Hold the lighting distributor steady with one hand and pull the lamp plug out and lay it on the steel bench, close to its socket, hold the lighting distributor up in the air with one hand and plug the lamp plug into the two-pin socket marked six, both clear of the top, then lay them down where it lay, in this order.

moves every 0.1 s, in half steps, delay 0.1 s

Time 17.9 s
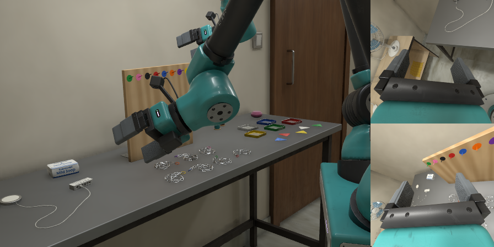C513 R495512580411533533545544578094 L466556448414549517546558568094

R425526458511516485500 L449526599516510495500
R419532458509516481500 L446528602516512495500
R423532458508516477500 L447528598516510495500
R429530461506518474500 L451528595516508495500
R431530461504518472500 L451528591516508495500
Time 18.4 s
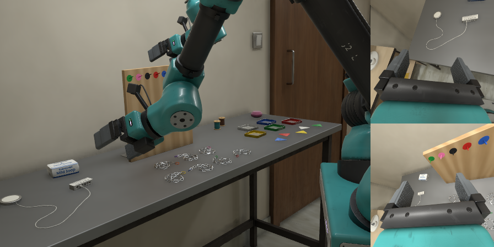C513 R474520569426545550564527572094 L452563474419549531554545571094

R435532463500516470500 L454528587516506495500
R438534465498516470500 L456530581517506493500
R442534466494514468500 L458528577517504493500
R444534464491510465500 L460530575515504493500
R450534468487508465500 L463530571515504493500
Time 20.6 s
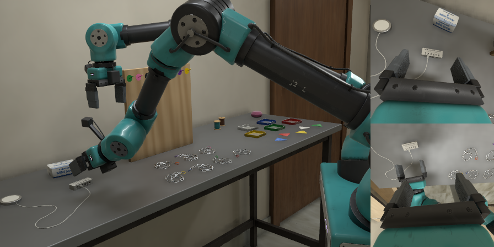C513 R438548542500600500563500578094 L424589524433550554563500578094

hold
hold
L500500502
L493504508
L487510515
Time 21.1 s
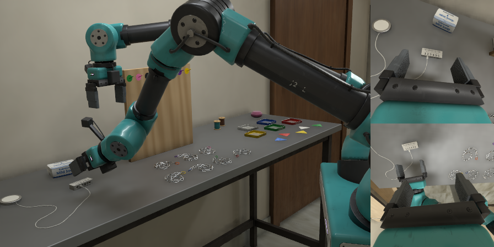C513 R438548542499600500563500578094 L424589525433550555563500578094

L478520524
L470526532500502500500
L468534532
L472540528
L478542522
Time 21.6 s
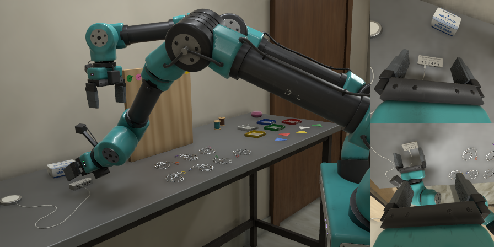C513 R438548542499600500563500578094 L417598533433550555564500577094

L483536517
L489528511
L496518506
L498506502
hold
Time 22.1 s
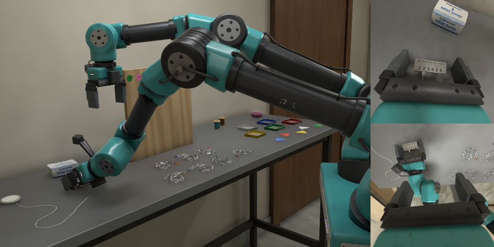C513 R438548542499600500563500578094 L414604535433550555563500577094

L500500500
hold
hold
L500500500498500500461
hold
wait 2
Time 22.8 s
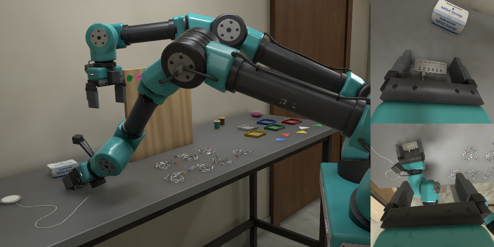C513 R438548542500600500563500578094 L414604535433550555564500577075

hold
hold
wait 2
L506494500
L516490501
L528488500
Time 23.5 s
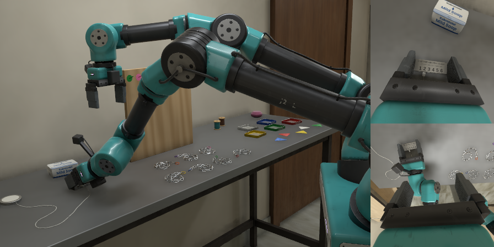C513 R438548542500600500563500578094 L415603535433550555564500577069

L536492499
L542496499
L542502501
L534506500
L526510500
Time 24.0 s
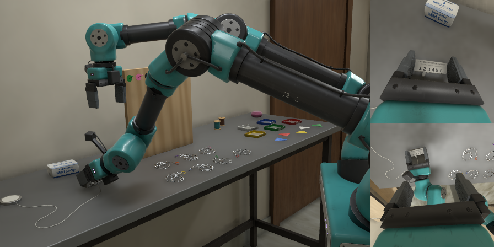C513 R438548542500600500563500578094 L425602535433550555563501577069

L516510499
L510512501500502500500
hold
hold
L504512500498500498517
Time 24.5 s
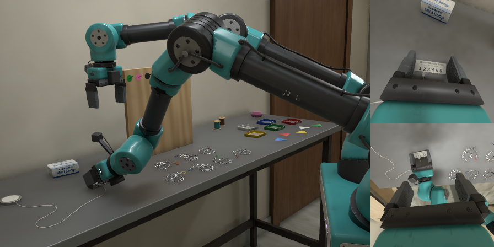C513 R438548542500600500563500578094 L428603535433549555564500577069

hold
L500506500
hold
hold
hold
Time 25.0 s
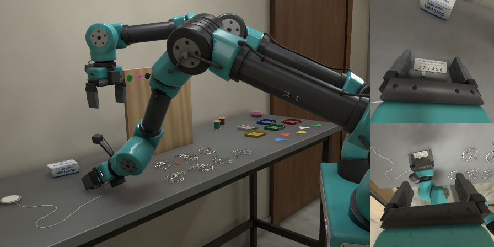C513 R438548542500600500563500578094 L428604535433550555564500577086

R496508498 L500494498
R490520497 L502488496
R480540497 L507480492
R474558494 L511474489
R471572492 L517470481
R469582492 L522470474500502500500
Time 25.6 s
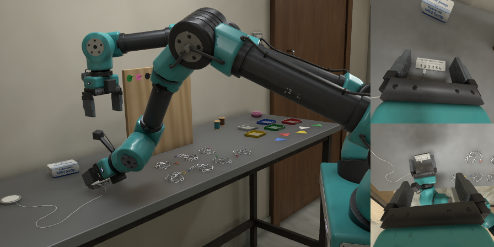C513 R434558541500600500563500578094 L430599533433550555563500577086

R470588494500502500500 L522472468
R474590494 L525478466
R478592494 L524484468
R480592495 L522486470
R484580497498500500500 L520492475
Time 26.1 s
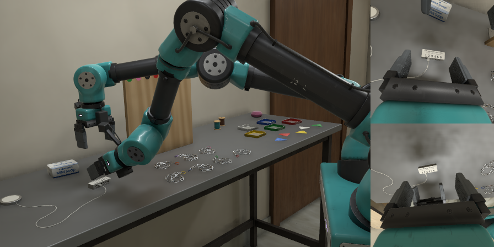C513 R427583539500600500564500577094 L437593525434550556564500577086

R490564497 L515494481
R494544498500502500500 L509496487
R496524498 L505496492
R498510500 L502500496
hold
